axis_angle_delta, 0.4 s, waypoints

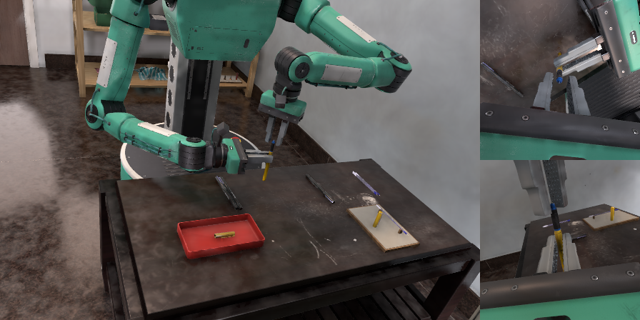R 472 38 112, 17 99 0, 99 -17 -1, 9. L 472 46 169, -1 -1 -100, -74 -67 1, 21. Base. Camera 1274 -465 641, -76 40 -51, 37 91 17

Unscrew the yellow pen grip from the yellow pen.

right position: 0.0 0.0 0.0; gripper: 0.0
left position: 0.0 0.0 -1.9; rotation: 0.21 -0.93 0.31 0.6
base: 0.0 0.0 0.0
